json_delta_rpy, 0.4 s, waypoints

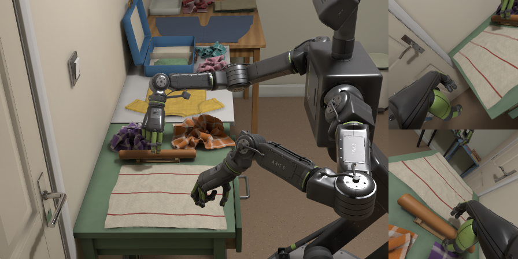R 618 -110 844, 14 0 -99, 0 100 0, 62, tips 15 8 125, 24 85 125, 6 85 125, -10 40 66, -21 39 60. L 415 316 916, 0 0 -100, -100 6 0, 39, tips 15 -20 124, 23 -74 125, 6 -74 125, -10 -40 66, -22 -39 59. Base. Camera 398 1498 1828, 4 -87 -50, -100 -3 -3

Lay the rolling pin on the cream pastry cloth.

{"right": {"position": {"x": -2.5, "y": -3.0, "z": -26.7}, "rotation": {"roll": 0.1, "pitch": -0.2, "yaw": 0.4}, "grip": 0.37, "thumb": {"thumb_x": 1.1, "thumb_y": 20.4, "thumb_z": -2.0}, "index": {"index_x": -1.0, "index_y": -11.7, "index_z": -1.0}, "middle": {"middle_x": 0.5, "middle_y": -11.7, "middle_z": -2.0}, "ring": {"ring_x": 0.0, "ring_y": 0.0, "ring_z": -2.0}, "little": {"little_x": 0.0, "little_y": 0.0, "little_z": -2.0}}, "left": {"position": {"x": 0.5, "y": 0.6, "z": -0.8}, "thumb": {"thumb_x": 0.1, "thumb_y": 0.2, "thumb_z": 0.0}, "index": {"index_x": 0.0, "index_y": -0.2, "index_z": 0.0}, "middle": {"middle_x": 0.0, "middle_y": -0.1, "middle_z": 0.0}, "ring": {"ring_x": 0.0, "ring_y": 0.5, "ring_z": -0.7}, "little": {"little_x": 0.1, "little_y": 0.0, "little_z": -0.1}}, "base": {"forward": -0.2, "left": 0.6, "turn_left": 0.0}}
